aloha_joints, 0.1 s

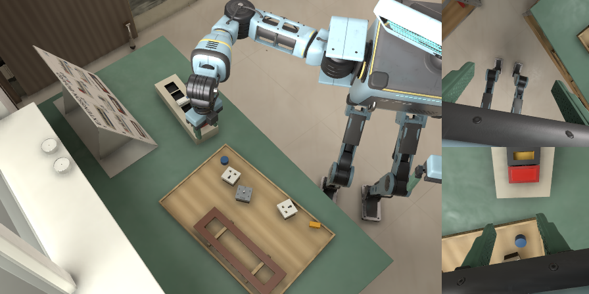R joints 108 110 -74 107 -85 93 -60, 299 -619 106, -1 -1 -100, -85 53 0, 58. L joints 147 15 -89 91 -65 97 -102, 462 17 259, 0 0 -100, 0 -100 0, 110. Torso joints 340. Base. Camera 1002 -358 1204, -50 -16 -85, -23 97 -4
[2.574, 0.257, -1.546, 1.584, -1.133, 1.698, -1.779, 1.00, 1.894, 1.912, -1.289, 1.862, -1.491, 1.617, -1.048, 0.53, 0.340, 0.000, 0.000, 0.000]

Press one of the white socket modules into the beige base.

[2.574, 0.257, -1.545, 1.584, -1.133, 1.697, -1.779, 1.00, 1.873, 1.809, -1.251, 1.898, -1.500, 1.623, -0.970, 0.53, 0.340, 0.000, 0.000, 0.000]
